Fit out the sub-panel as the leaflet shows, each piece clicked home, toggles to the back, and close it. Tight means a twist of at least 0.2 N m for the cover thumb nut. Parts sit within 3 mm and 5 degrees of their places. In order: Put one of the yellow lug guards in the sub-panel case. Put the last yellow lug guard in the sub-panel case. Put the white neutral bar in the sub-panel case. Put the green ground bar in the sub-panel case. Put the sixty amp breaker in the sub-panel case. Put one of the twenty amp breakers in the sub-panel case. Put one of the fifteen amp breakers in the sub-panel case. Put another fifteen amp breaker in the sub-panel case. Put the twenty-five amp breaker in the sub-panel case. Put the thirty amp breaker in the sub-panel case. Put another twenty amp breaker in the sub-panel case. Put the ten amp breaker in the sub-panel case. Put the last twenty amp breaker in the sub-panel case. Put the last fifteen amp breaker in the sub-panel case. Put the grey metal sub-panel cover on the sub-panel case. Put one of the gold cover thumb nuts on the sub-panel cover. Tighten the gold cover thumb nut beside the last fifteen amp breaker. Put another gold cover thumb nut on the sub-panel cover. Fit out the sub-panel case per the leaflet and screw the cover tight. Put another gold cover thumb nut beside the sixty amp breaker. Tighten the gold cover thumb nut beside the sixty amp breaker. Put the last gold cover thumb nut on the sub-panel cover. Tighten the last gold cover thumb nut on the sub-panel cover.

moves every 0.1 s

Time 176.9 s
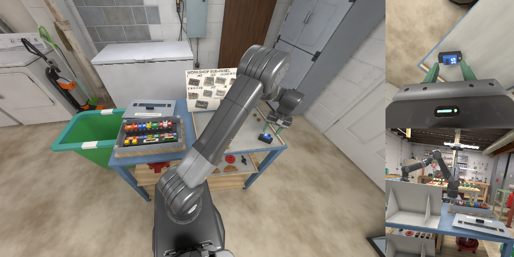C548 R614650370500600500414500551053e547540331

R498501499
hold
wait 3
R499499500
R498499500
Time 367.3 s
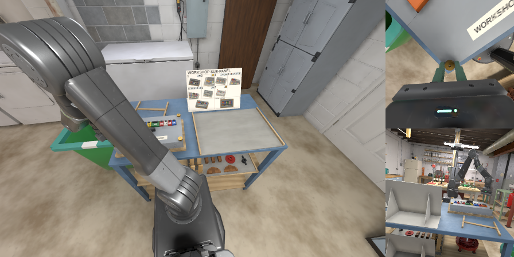C548 R396650346500600500586500449024e445524304

R501500500501552500500
R501500500500556500500
R501500500500558500500
R501500500500558500500
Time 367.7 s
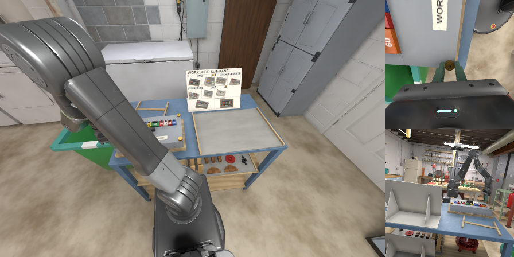C548 R396650346500600500518500402024e445524304

R501500500500558500500
R501500500500558500500
R501500500501558500500
R501500500501558500500
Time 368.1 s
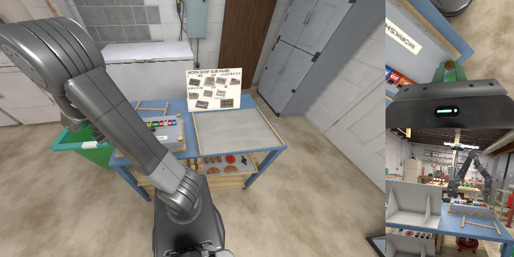C548 R396650346500600500435500424024e445524304

R501500500500558500500
R501500500500558500500
R501500500501558500500
R501499500501558500500
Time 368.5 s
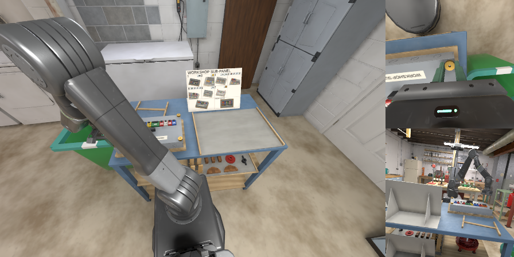C548 R396650346501600500400501502023e445524304

R501499499500555501500
R501499499500545501500
R501499499500533500500
R501499500500519500500
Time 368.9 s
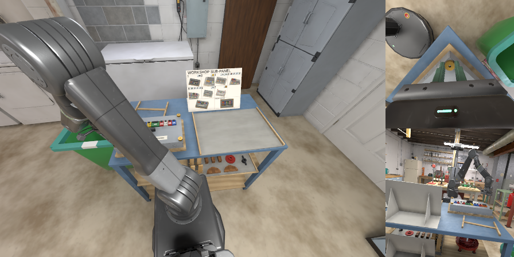C548 R396650346500600500418500557023e445524304

hold
hold
R501499500500501500515
hold
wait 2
